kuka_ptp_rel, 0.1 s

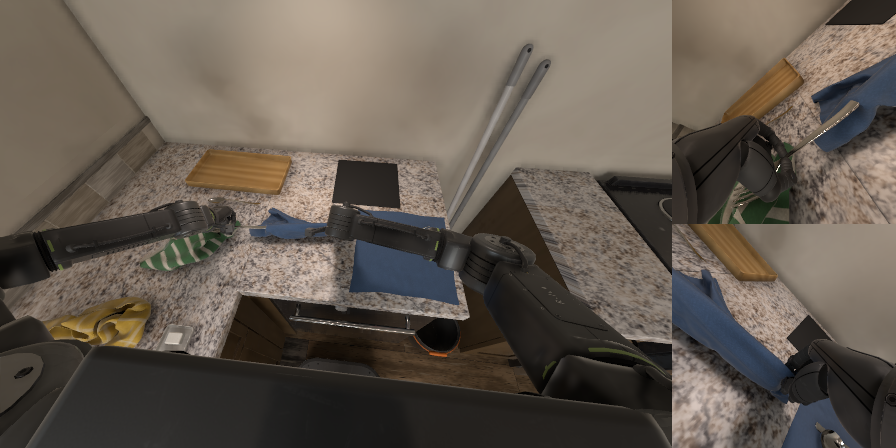R joints 56 14 -85 92 21 -76 76, 509 48 967, 1 0 -100, 99 12 1, 0, tips 10 50 98, 19 47 105, 3 43 105, -10 40 102, -23 41 92. L joints 60 75 -92 107 32 -42 69, 485 367 966, 0 0 -100, -99 -13 0, 0, tips 16 -33 89, 16 -46 91, 5 -38 53, -9 -36 47, -18 -35 43. Torso joints 880. Base. Head 6 54. Camera 126 10 1540, 58 6 -81, 10 -100 0

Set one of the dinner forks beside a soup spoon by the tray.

R: PTP_REL {A1 -0.07, A2 0.21, A3 0.01, A4 0.24, A5 -0.05, A6 -0.01, A7 0.01}
L: PTP_REL {A1 0.07, A2 0.15, A3 0.03, A4 -0.09, A5 0.28, A6 0.15, A7 -0.32}
